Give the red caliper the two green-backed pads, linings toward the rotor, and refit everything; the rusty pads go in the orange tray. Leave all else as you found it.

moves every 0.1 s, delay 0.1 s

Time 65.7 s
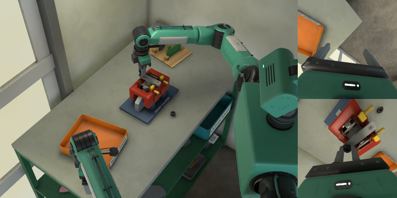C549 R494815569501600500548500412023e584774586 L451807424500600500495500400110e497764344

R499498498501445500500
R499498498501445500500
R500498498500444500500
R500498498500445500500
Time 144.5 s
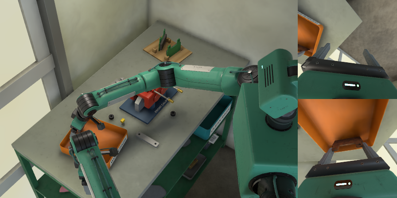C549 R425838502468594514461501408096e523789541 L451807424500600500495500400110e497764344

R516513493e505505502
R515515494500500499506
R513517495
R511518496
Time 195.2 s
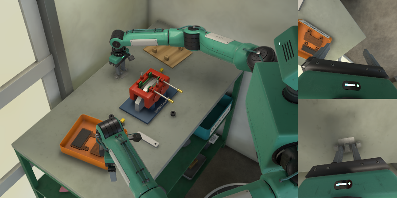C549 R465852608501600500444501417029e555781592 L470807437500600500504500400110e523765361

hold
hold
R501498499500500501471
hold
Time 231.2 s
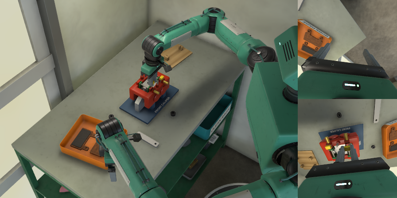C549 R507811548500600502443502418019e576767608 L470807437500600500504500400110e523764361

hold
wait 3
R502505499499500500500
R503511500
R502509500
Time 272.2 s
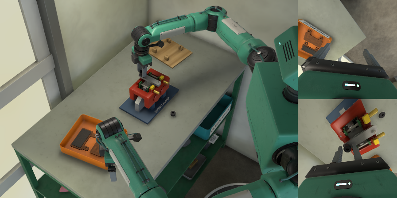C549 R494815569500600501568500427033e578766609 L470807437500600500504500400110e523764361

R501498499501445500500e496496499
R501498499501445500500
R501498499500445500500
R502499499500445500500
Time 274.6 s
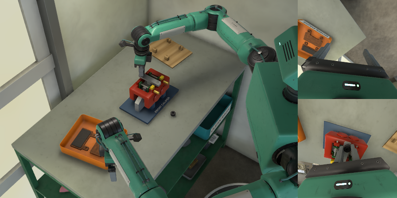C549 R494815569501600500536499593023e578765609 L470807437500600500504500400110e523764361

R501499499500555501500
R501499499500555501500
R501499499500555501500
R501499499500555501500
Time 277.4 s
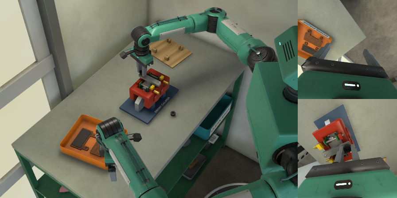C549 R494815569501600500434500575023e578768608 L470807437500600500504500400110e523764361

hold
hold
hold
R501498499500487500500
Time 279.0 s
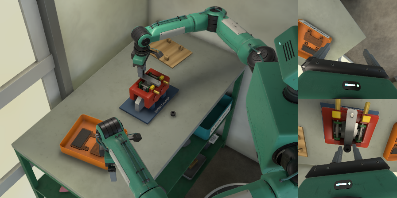C549 R494815569501600500490500400033e578766608 L470807437500600500504500400110e523764361

R501498499500444500500
R501499499501445500500e498497500
R501499499501445500500
R501498499500445500500
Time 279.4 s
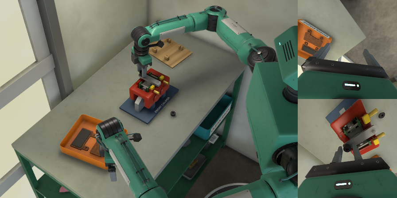C549 R494815569501600501560500420033e577766609 L470807437500600500504500400110e523764361

R501498499500445500500
R502499500500445500500
R502499499500445500500
R501499499500445500500
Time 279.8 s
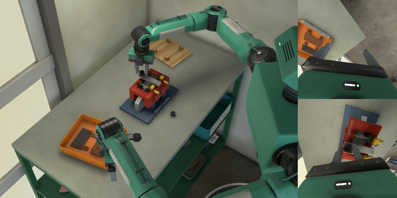C549 R494815569501600500600499490033e578765609 L470807437500600500504500400110e523764361

R501499499501445500500e497498499
R501499499501444500500
R501498499500444500500
R501498499500445500500
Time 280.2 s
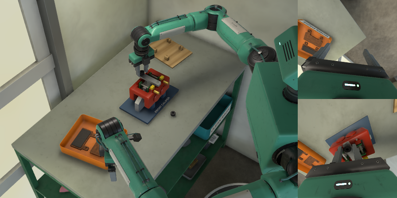C549 R494815569501600501566499575033e578765609 L470807437500600500504500400110e523764361

R501498499500445500500
R501498499500445500500
R501499499500445500500
R501499499500457500500e497498499
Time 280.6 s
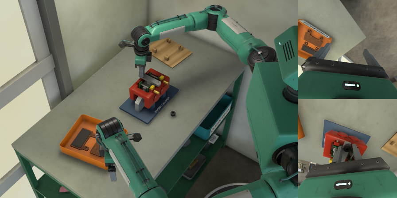C549 R494815569501600501499499600033e578765609 L470807437500600500504500400110e523764361

R501498499500479500500
R501498499
hold
R501499499500501500467
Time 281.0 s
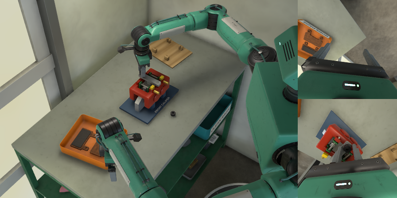C549 R494815569501600501471500596033e577764609 L470807437500600500504500400110e523764361

hold
hold
hold
R501499499500512500500
R501499499500534501500
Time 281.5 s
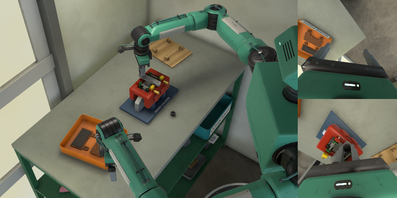C549 R494815569501600500471500596023e577764609 L470807437500600500504500400110e523764361

R501499499500550501500
R501499499500555500500
R501499499500555500500
R501499499500555500500e497500499
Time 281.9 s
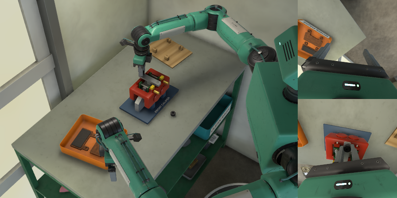C549 R494815569501600500535499594023e578765609 L470807437500600500504500400110e523764361

R501499499500555501500
R501499499500556501500
R501499499500556500500
R501499499500555500500
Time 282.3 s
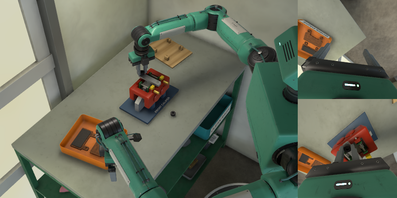C549 R494815569501600501593499536023e578765609 L470807437500600500504500400110e523764361

R501499499500555501500
R501499499500555501500e498500499
R501499499500555501500
R501499499500555501500
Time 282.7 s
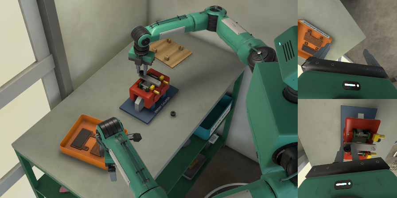C549 R494815569501600501584500446023e578765609 L470807437500600500504500400110e523764361

R501499499500555501500
R501499499500556501500
R501499499500556501500
R501499499500555501500e497499499
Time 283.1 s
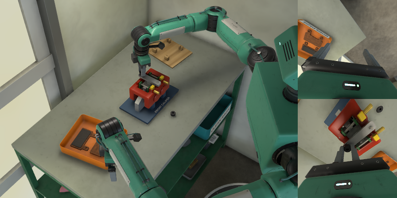C549 R494815569501600500516500401023e578767608 L470807437500600500504500400110e523764361

R501499499500555501500
R501499499500555501500
R501499499500556501500
R501499499500556501500
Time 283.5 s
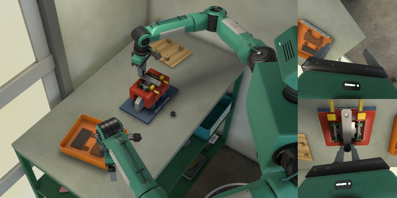C549 R494815569501600500447501415023e578766609 L470807437500600500504500400110e523764361

R501499499500555501500
R501499499500555500500
R501499499500555500500e497500499
R501499499500555500500
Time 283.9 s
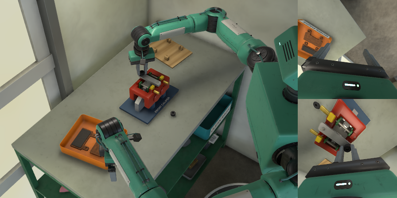C549 R494815569501600500401501483023e578768608 L470807437500600500504500400110e523764361

R501499499500556500500
R501499499500557500500
R501499500501545500500
R502499500501523500500
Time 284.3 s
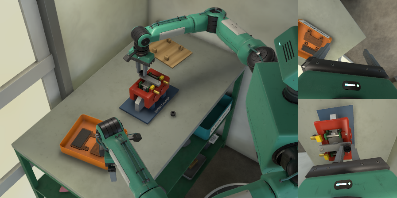C549 R494815569501600500426500567024e577768608 L470807437500600500504500400110e523764361

R501499499
hold
hold
R501499499500500501510
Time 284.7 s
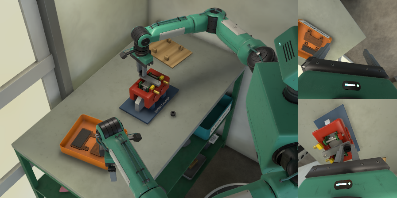C549 R494815569501600501434500575023e577768608 L470807437500600500504500400110e523764361

hold
hold
hold
R501499499500488500500
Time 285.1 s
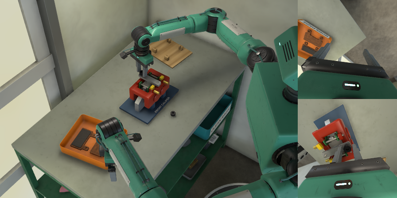C549 R494815569500600501434500575033e578768608 L470807437500600500504500400110e523764361

R501499499500466500500
R501499499500450500500
R501498499500445500500e497497499
R501498499500445500500
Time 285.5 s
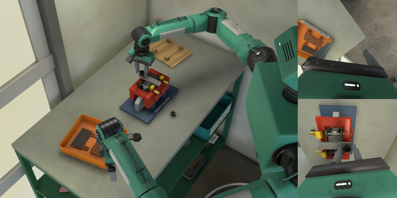C549 R494816569500600500402500519033e578767608 L470807437500600500504500400110e523764361

R501498499501445500500
R502499499501445500500
R502499499500445500500
R501499499500445500500
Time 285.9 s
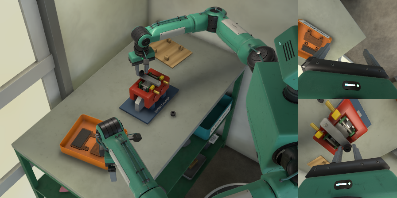C549 R494815569500600500420500440033e578767609 L470807437500600500504500400110e523764361

R501499499501445500500
R501498499501445500500e496497499
R501498499500444499500
R501498499500444500500
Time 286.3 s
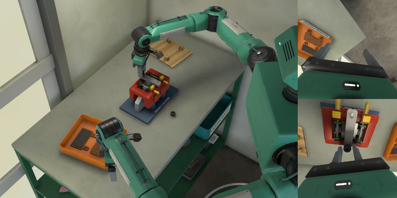C549 R494815569500600501480501402033e578766609 L470807437500600500504500400110e523764361

R501499499500445500500
R501498499501445500500
R501498499501445500500
R501499499500445500500
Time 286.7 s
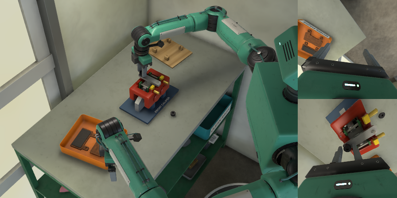C549 R494815569500600501560500420033e578766609 L470807437500600500504500400110e523764361

R501499499500445500500e497498499
R501499499500445500500
R501498499501445500500
R501499499501444500500
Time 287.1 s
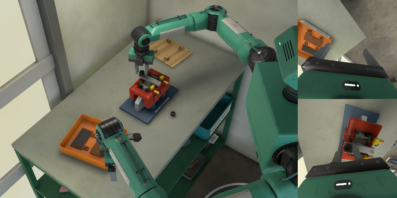C549 R494815569501600500600500490033e578765609 L470807437500600500504500400110e523764361

R501498499500444500500
R501498499500445500500
R502499499500445500500e498496500
R502499499500445500500
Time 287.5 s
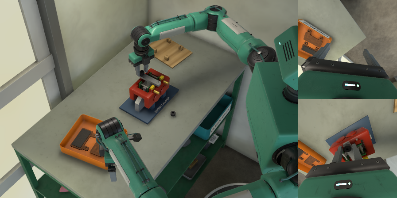C549 R494815569501600500574499568033e578765609 L470807437500600500504500400110e523764361

R501498499500445500500
R501498499500445500500
R501498499500445500500
R501499499500457500500
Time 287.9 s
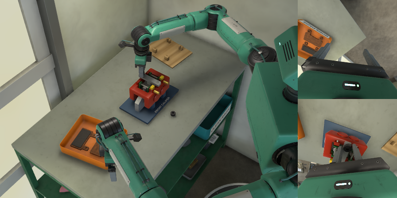C549 R494815569501600500489500599033e578764609 L470807437500600500504500400110e523764361

R501499499500479500500
hold
hold
R501499499500500501467
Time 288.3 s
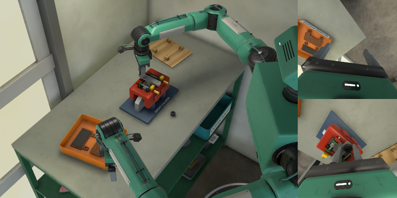C549 R494815569501600500471500596033e578764609 L470807437500600500504500400110e523764361

hold
hold
hold
R501498499500513500500
R501499499500535500500
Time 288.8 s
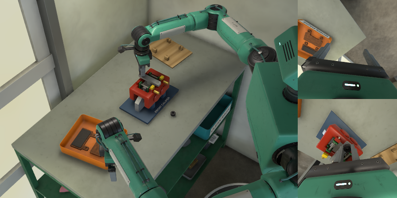C549 R494815569500600500471500596023e578764609 L470807437500600500504500400110e523764361

R501499499500551500500
R502499499500556500500
R501499499500556500500e497499499
R501499499500556500500
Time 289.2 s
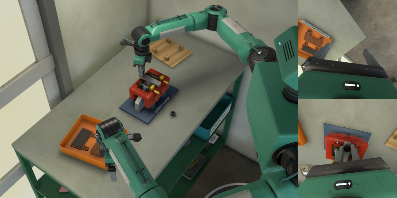C549 R494815569500600500542500591024e578764609 L470807437500600500504500400110e523764361

R501499499500557500500
R501499499500557500500
R501499499500556500500
R501499499500556501500
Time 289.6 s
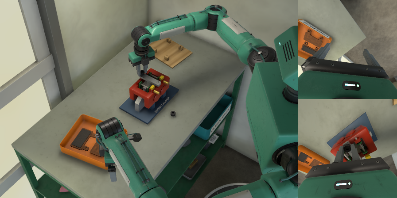C549 R494815569501600500595499531024e578765609 L470807437500600500504500400110e523764361

R501499499500557501500
R501499499500557500500e497499499
R501499499500556500500
R501499500500556500500
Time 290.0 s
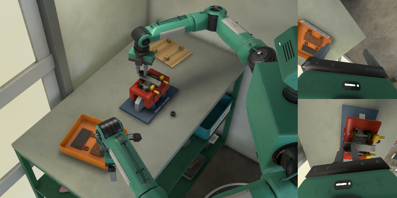C549 R494815569501600501587500451024e577765609 L470807437500600500504500400110e523764361

R501499499500557500500
R501499499500557501500
R501499499500556501500
R502499499500556500500
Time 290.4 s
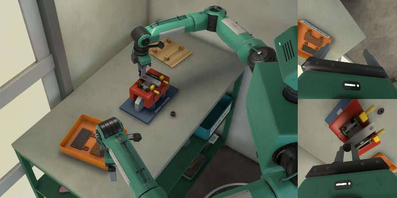C549 R494815569500600501523501403024e578766609 L470807437500600500504500400110e523764361

R502499499500557500500
R501499499500556500500e498501499
R501499499500544501500
R501499499500523501500
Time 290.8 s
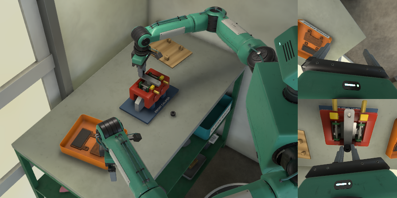C549 R494815569501600501453501411024e577767608 L470807437500600500504500400110e523764361

hold
hold
R501499499500513500500
R501499499500523500500
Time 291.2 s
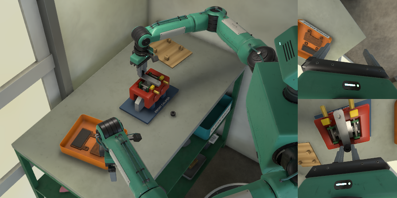C549 R494815569500600501438501422024e578766609 L470807437500600500504500400110e523764361

R501499499500517500500
hold
R501499499500502500500
hold
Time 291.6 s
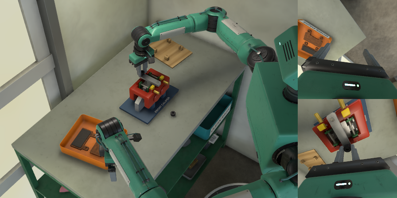C549 R494815569500600501423501437023e578767608 L470807437500600500504500400110e523764361

hold
R501499499500524500500
R501499499500547500500
R501499499500556501500e498501499
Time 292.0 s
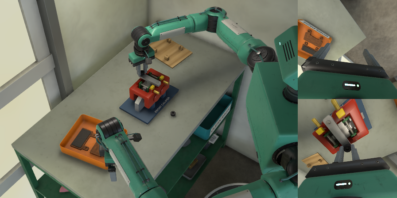C549 R494815569501600501406501465024e577767608 L470807437500600500504500400110e523764361

R501499499500553501500
R501499499500534500500
R501499499500513500500
hold
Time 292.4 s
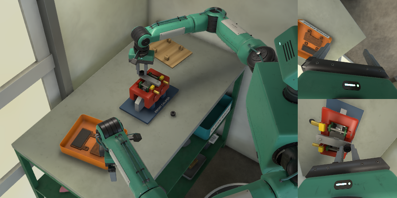C549 R494815569501600501401501514023e577767608 L470807437500600500504500400110e523764361

hold
R501499500500513500500
R501499500500523500500
R501499499500518501500
